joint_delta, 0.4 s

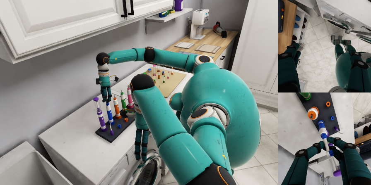R joints 108 32 -68 63 -80 88 98, 564 21 209, 3 23 -97, -74 66 13, 0, tips 0 -6 145, 12 13 147, -12 2 144. L joints 70 112 -20 136 -49 100 -34, 245 312 277, 0 1 -100, 0 -100 -1, 126, tips 0 75 145, 12 -74 147, -12 -74 147. Torso joints 465. Base. Camera 120 717 772, 27 -79 -55, -96 -27 -7

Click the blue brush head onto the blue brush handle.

R498500499503498498501502t500496500i500503500m500504500 L501500501500500501500500 B500500500
